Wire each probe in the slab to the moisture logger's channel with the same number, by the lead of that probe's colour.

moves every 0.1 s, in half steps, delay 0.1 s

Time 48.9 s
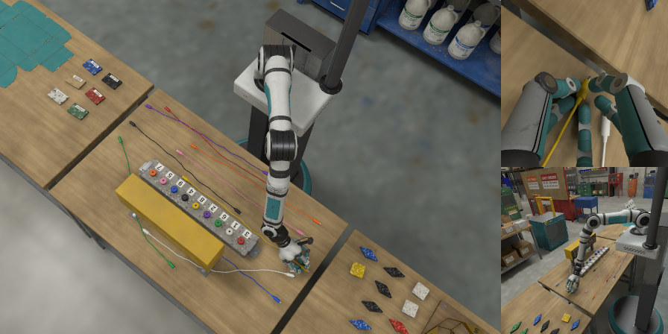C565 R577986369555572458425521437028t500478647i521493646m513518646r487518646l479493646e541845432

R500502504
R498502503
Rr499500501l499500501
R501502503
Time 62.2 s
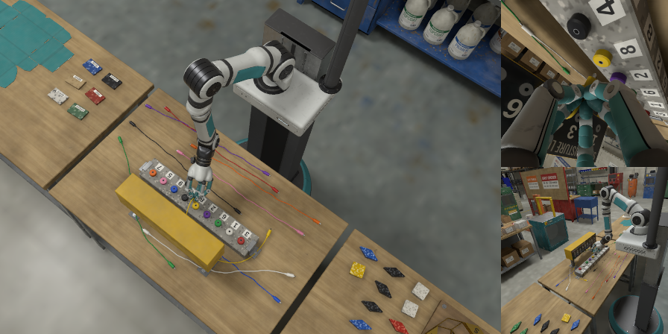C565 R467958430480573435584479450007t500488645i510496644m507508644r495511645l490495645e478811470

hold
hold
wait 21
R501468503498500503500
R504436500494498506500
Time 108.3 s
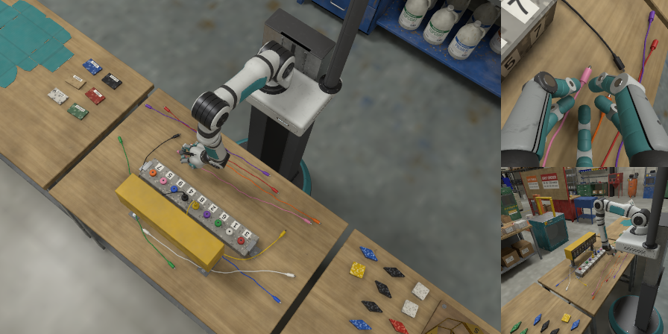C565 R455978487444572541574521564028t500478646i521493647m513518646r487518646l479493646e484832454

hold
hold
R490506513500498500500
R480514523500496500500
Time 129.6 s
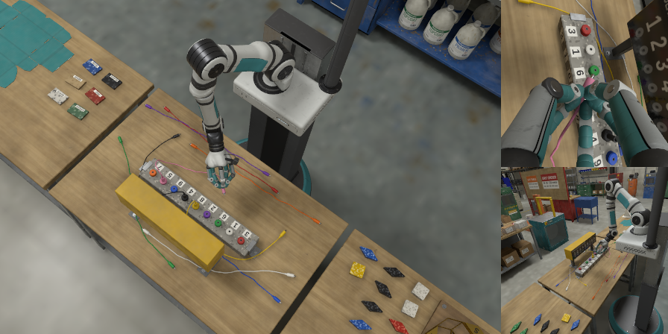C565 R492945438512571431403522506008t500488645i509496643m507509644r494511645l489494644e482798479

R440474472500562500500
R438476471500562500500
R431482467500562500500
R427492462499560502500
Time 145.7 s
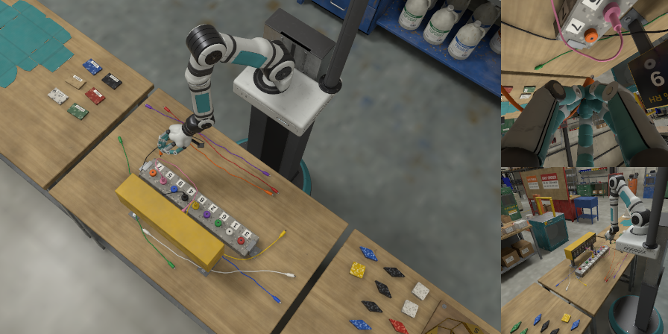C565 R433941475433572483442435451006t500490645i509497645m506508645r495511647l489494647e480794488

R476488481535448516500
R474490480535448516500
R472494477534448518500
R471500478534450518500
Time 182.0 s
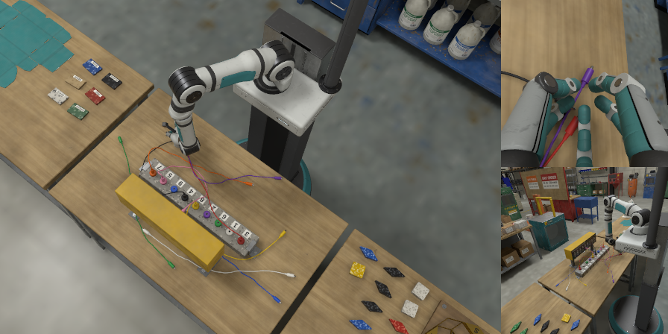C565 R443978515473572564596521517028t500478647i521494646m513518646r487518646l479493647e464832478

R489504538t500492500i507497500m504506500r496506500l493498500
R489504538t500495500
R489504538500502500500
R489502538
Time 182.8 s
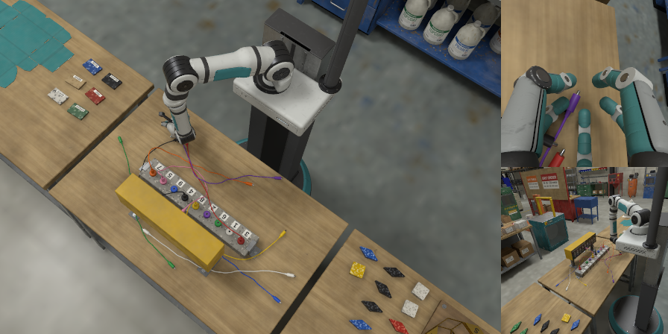C565 R438980530474572565596521516044t500470647i528491646m517524646r482524646l472491647e458834490

R502522501
R503518499
R502510501
R502506501t500502500i499501500m499499500r501499500l502501500
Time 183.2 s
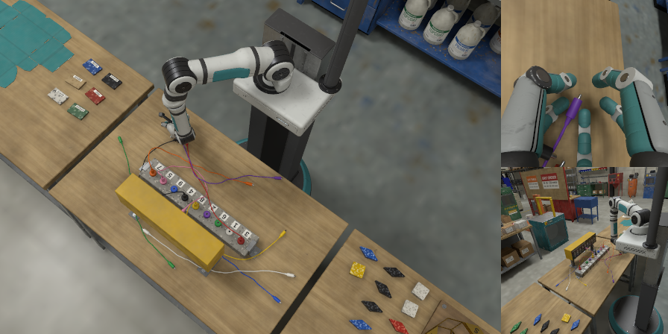C565 R438985531474572565596521516044t500470647i528491646m517524646r482524646l471491647e456838491

R503506499498500499500t500505500i496502500m497496500r502496500l504502500
R503508499t500508500i492503500m495493500r504494501l507503501
R503508499t500505500i490503500r504493501l503502501
R503508499t500505500i495501500r501497501l503502501
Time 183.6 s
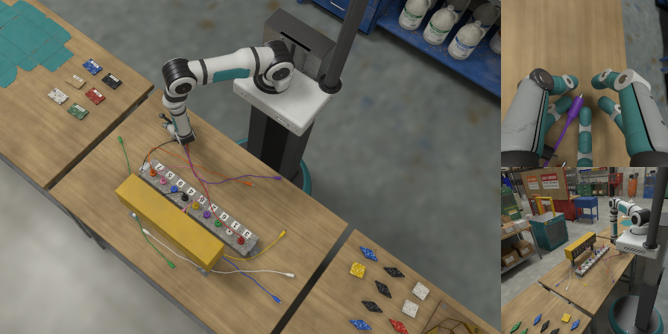C565 R438986530474572564597521515034t500475647i525492647m515521647r487520646l478492646e456839491

R503506499r498500501
R502504501t500504499i496501498m497496498r500496499l503503499
Rt500507496i491503495m494492495r503491496l507505496
Rt500507496i490504495m494491495r503490495l508506495
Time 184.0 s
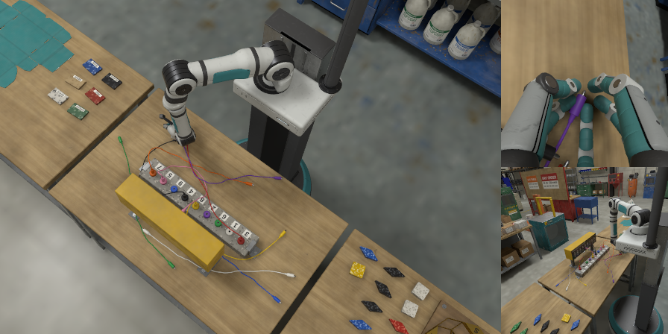C565 R438987530474572564597521516024t500480647i519493646m512517646r492517646l483492646e456840490

R501496503l507506496
R502488501
R502480501t500501500i498501499r501492497
R502478501
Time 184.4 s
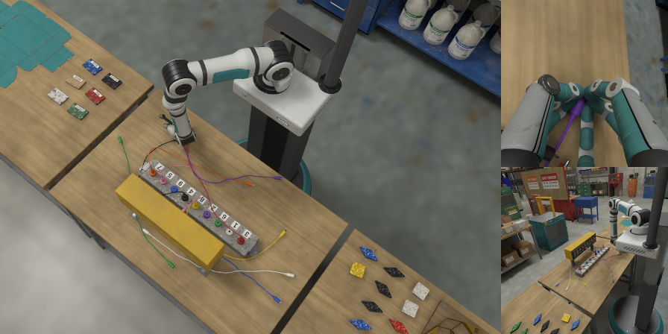C565 R438986530474572564597521515012t500486643i511496642m507509642r494515644l487491644e456839491

R500484500
hold
hold
R502498501
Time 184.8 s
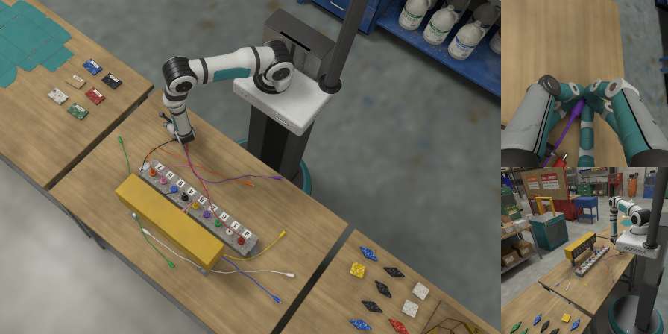C565 R438983530474572564597521515012t500486643i511496642m507509642r494515644l487491644e457836491

R502496501
R502488501
R502476501500502500500
R502456501500508500500
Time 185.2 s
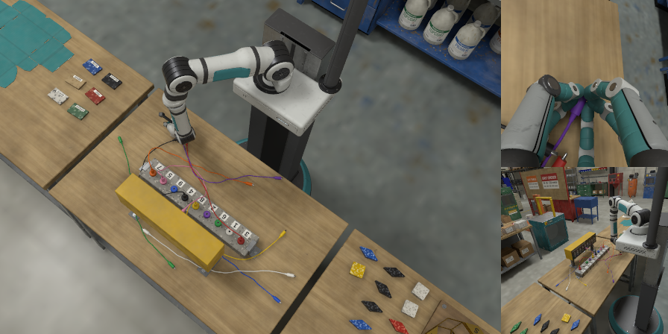C565 R438983530474572564597521515012t500486643i511496642m507509642r494515644l487491644e457836491

R505438503500512500500
R516430505500514500500
R531434507500516500500
R552454510500516500500
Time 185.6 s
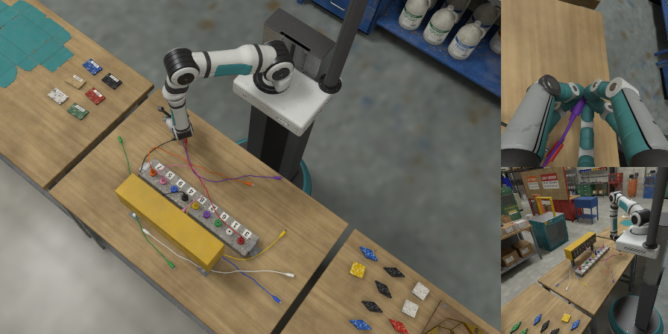C565 R440971530479572566597521508012t500486643i511496642m507509642r494515644l487491644e460824492

R569474513500518500500
R575496514502520501500t500498501i502500501m501502501r498495499l501505499
R572514512502518501500t500497502i505499503m503504503r497497500l499504501
R558540511501516498500t500498501i503500501m501502501r498496499l501505499
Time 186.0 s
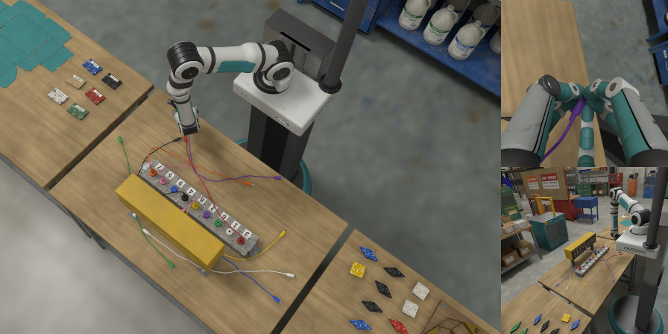C565 R453965532487572568598522496012t500486644i511496642m507509642r494515645l487491644e463818491

R539558509498516499500t500502499i497501498m498497498r501491496l506506496
R520562505500514500500t500498502i504499503m502503503r496499502l497503502
R508556502500510500500t500497502l496503502
R502540501500506500500r494499502l495504502
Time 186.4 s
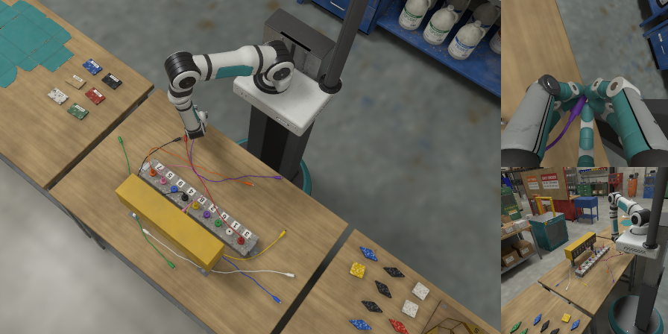C565 R462975534495572569596521485015t500485645i513496643m508511643r493516645l486491645e459829488

R502526501i502499501r496498500l497504500
R502518501498502499500m501501500r497497499l499504500
R500518500l500504499
R500516500r499496498l502504499
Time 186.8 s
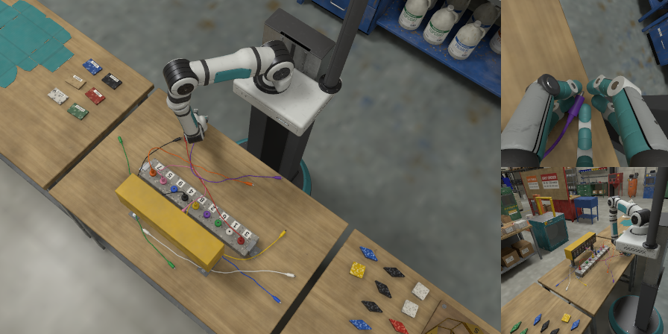C565 R462983534497572570596521482023t500481646i518494647m511514647r488518648l480493648e458836488

R502514501t500498500i502499500m501502500r498497498l500504498
R501504505t500495500i505498500m503505500r496500498l497503498
R500496507t500492500i508497500m505507500r494503498l493501498
Rt500491500i509497500m506508500r493506498l490500498
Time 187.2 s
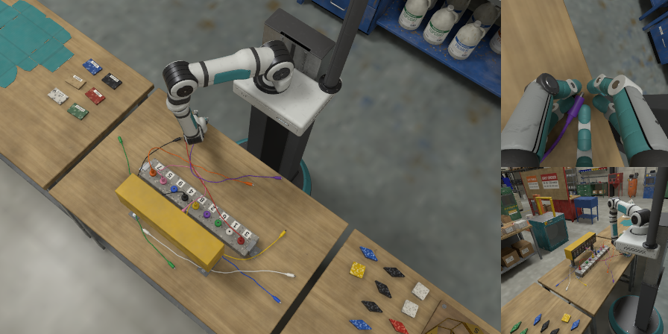C565 R462985534498572569596521481027t500479646i519494647m512516646r486518647l478493647e457839489

R501494503t500493500i507498500r494506499l491499499
R502486501r497505500l494498500
R502474501r501502501l500498501
R502466501r503500501l502498501
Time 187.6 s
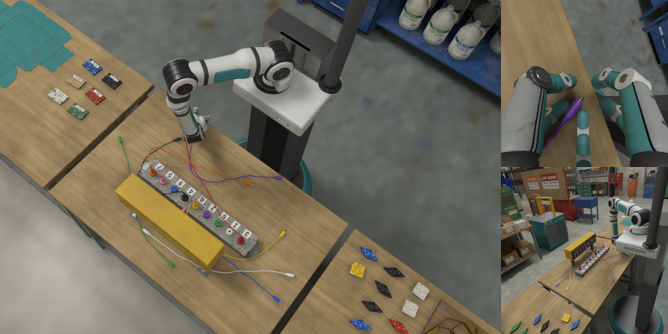C565 R462984535498572569596521481045t500470646i528491646m517524646r479524645l469493645e457837489

R502466501l503499501
R502478501
hold
hold
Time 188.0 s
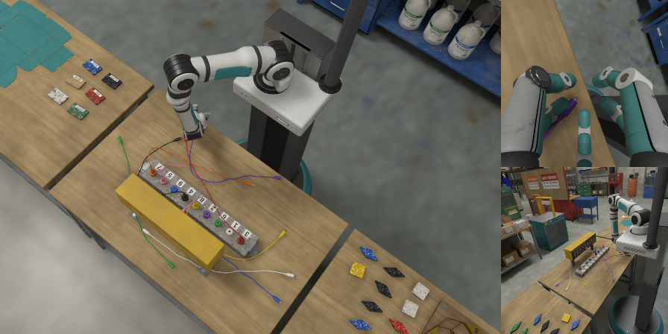C565 R462978535498572569596521482045t500470646i528491647m518524646r482525646l471491647e458831490

hold
R495480476500498500500t500501500i498501500m499499500l502500500
R487462446500494500500t500505500i495502500m497496500r502497500l505501500
R478458411500490500500
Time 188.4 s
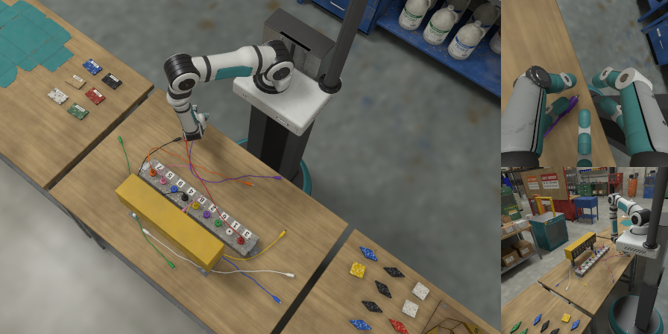C565 R461975531497572569596521483044t500470646i528491647m517524646r482524646l472491647e459829488

R474468387500488500500t500505500i495501500m497496500r502497500l505502500
R467480374500486500500t500504500i496501500m497496500r503497500l504502500
R469496382500488500500t500503500r502497500
R478526427500492500500r502497500
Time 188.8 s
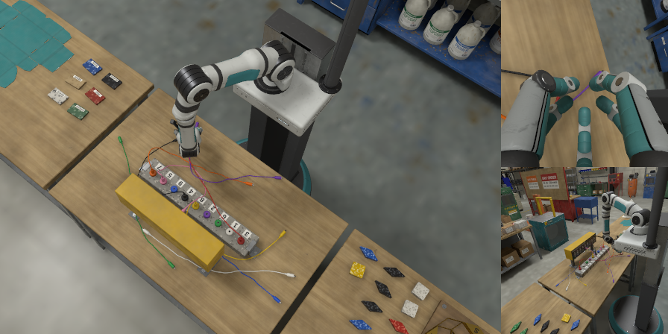C565 R454969507490572569597521492032t500477646i522493647m514519647r485521646l477493647e469823473

R486552476t500503499i495502498m497496498r502497498l505501498
R494548506t500501500i499500500m500499500r500499500l501500500
R497526510r501499500
R499510506i502499501m501501501r500500501
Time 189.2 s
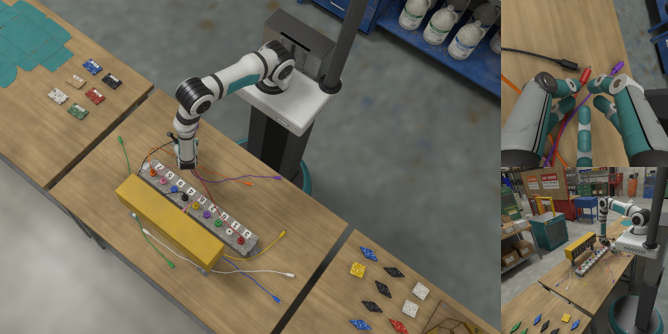C565 R452978501489572569598521494027t500479646i519494646m512516646r487518646l480494646e471832467

hold
Ri501500500
Rm500501500
R501498505t500498500i502500500m501502500r499501500l498499500
R500500521499498502500t500494500i505498500m503505500r497504500l495498500
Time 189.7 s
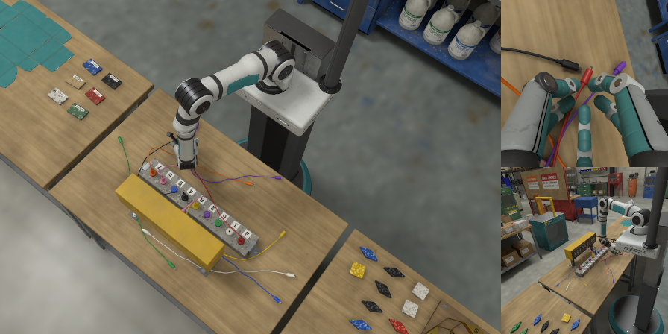C565 R451979501489572569598521494028t500478646i521493647m513517647r487518646l480493647e470833468

R498502536t500492500i508498500m505507500r496506500l492497500
R496504546
R495502548500498500500i504499500
R496502546
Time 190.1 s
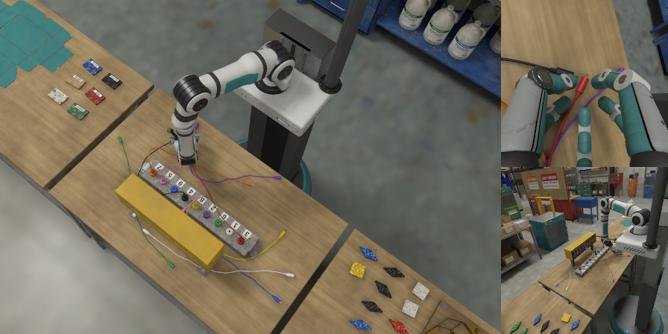C565 R451979507488572568598521495041t500471646i527491646m517523646r483523646l473491647e468833471

R498504543499498502500
R498514527
R500522512
R502522501
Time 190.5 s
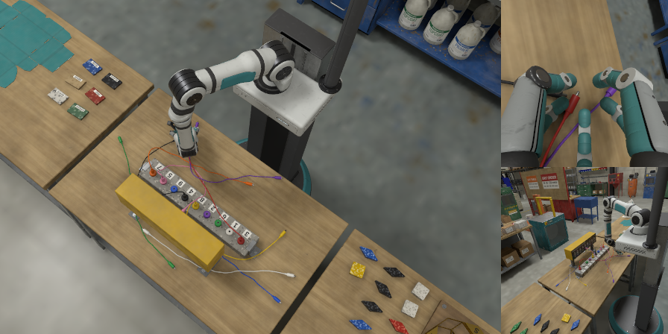C565 R450981516487572568597522496044t500470646i529491646m518525647r483524646l471491647e464834477

R500516500
R500510500
R502508501t500501500i498500500m499499500r501499500l501501500
R502508501t500505500i495501500m497496500r502496500l505502500
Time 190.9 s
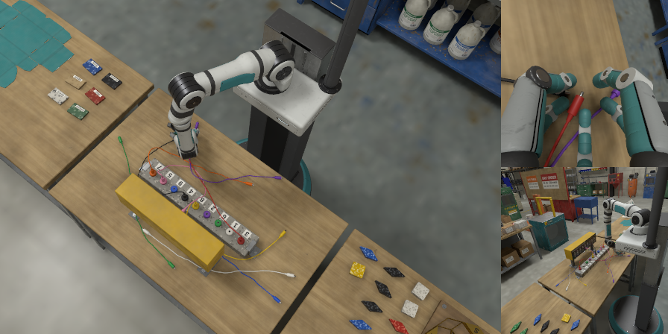C565 R450985516487572568597522496044t500470646i529491646m518525647r484524646l472490647e463838476

R502508501t500508500i492502500m495493500r503494501l507503500
R501508498t500510500i493502500m494492500l503502500
R501508498t500505500m497496500r500496501l503502500
R500506500t500504500i495502500m497496500r499496501l503502501
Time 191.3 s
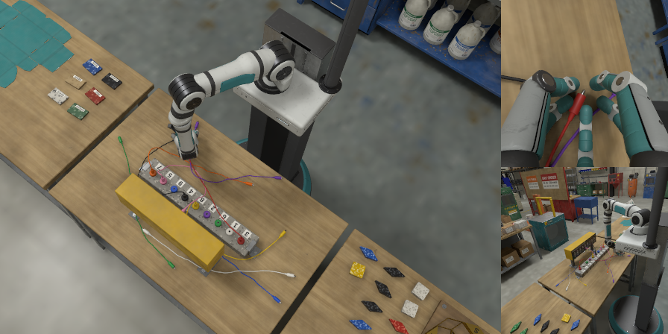C565 R450986515487573568598522496029t500478647i522493647m514519647r490519646l479492646e463839476

R501506503i497501500r498497501
Rt500503499i496501498m497496498r499496499l501502499
R501502503t500501500i499500500m500499500r497499501l499503501
R500496504r495499501
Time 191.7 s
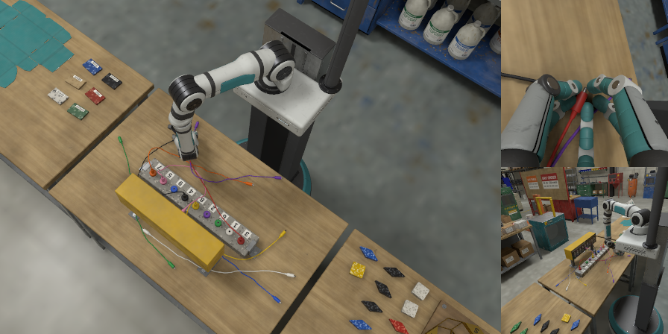C565 R450987514487573568598522496020t500482646i518494646m511515647r493516646l483492646e464840475

R501490503t500499501
R501484503t500499500r494498501l499504501
R501478503
Rr497497500l502504499
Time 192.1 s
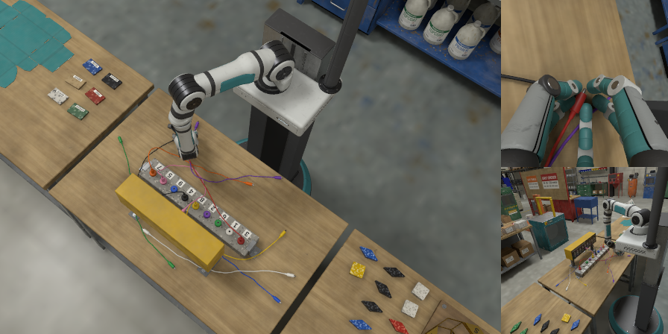C565 R450985515487572568597522496022t500481647i518494647m511515647r489517647l480493648e464838476

R502494501r498496499l503504498
hold
Rr498495498l504505497
Rr499494498
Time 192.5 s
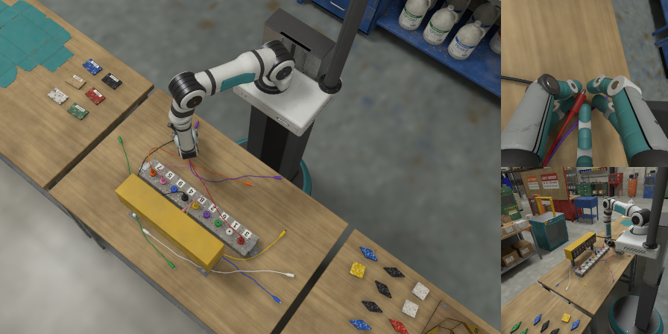C565 R450983515486572568597522496023t500481646i518494647m511515647r488518648l480493648e464836476

R502504501l504505497
R501510503m500501500r499494498
Rt500496501i504499500m502503500r497496498l499504498
R500498507t500493500i507498500m504506500r494500497l495502498
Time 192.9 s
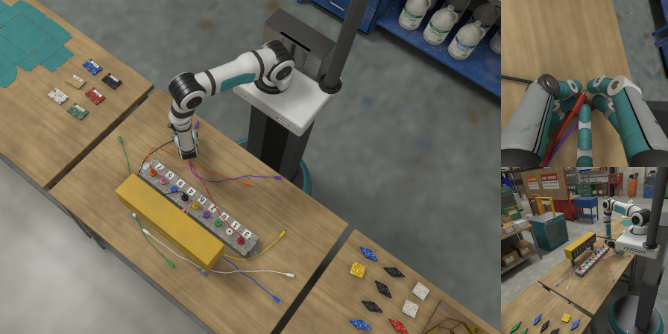C565 R450984515486572568597522496023t500481646i518494647m511515647r488518648l481493647e464838476

R500484507t500490500i510497500m506508500r492503497l490501498
R501474503t500494500i505498500m503505500l493501499
R502474489t500503500i497501500m498498500r500497499l501503499
R506484471t500506500i495502500m497496500r503495500l505502500
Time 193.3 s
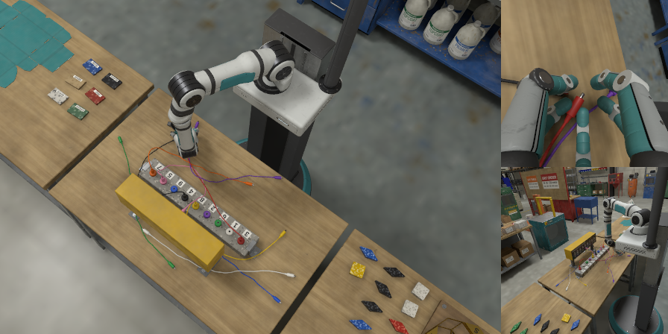C565 R450982516486572568597522496039t500472647i526491647m516522647r481520645l473494645e464835476

R507490460r505494500l507502500
R507492456r504495500l506502500
R507492456r504496500l505502500
R506494457l504502500
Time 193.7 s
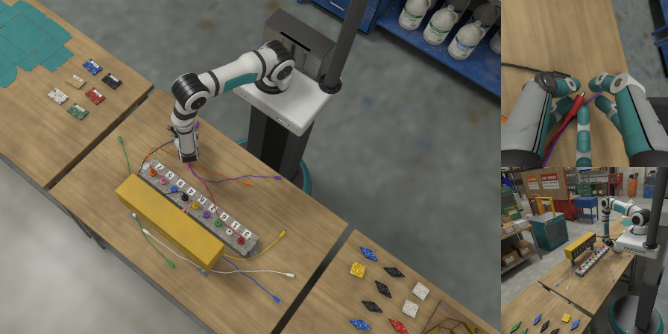C565 R451979508486572568597522496029t500478647i521493647m513518647r485518646l478493646e468833471

R506496471
R503498488r501496499
R501498498l502503499
hold
